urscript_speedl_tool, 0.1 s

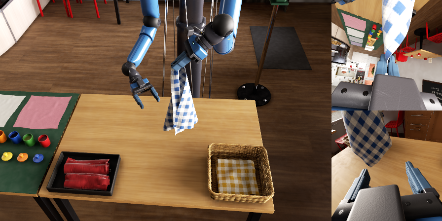R -111 988 1020, 50 30 -81, -85 0 -52, 80. L 16 661 874, -74 66 -13, 17 0 -99, 6. Base. Camera 1156, -2 72 70, 100 3 0

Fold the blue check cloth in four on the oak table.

speedl(in_tool([0.000, 0.000, 0.000, 0.00, 0.00, 0.00]), a=5) # right
rq_move(39) # right
speedl(in_tool([0.000, 0.000, 0.000, 0.00, 0.00, 0.00]), a=5) # left
rq_move(255) # left
set_base([0.000, 0.000, 0.00])
